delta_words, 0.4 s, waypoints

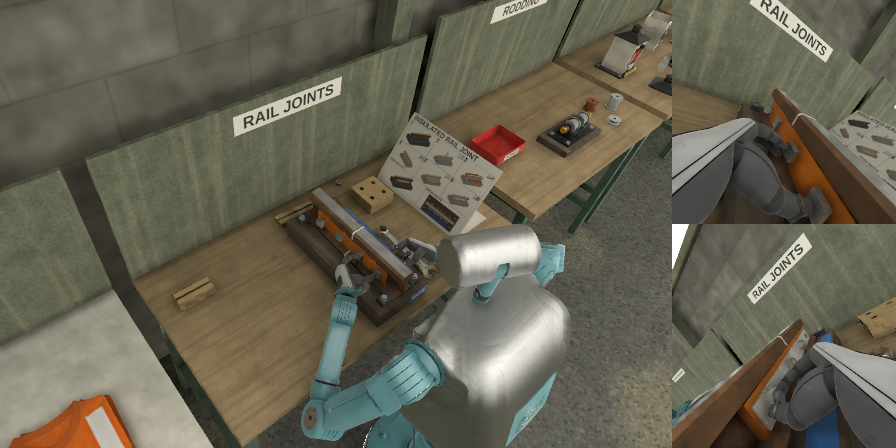R 290 1214 965, -80 16 -58, -60 -9 79, 9, tips 12 28 124, 16 61 125, 6 45 63. L 184 1216 931, 69 34 63, 67 0 -74, 71, tips 15 -4 125, 23 -89 125, 7 -90 126. Base. Camera 1329, 6 74 67, 100 -8 0

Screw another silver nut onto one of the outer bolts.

R away 2 tipnear 12 tipright 11 close 9t510536484i507467483m500500500 L right 2 away 1 tipaway 0 close 1t502499500i500500500m500500500 B500501500
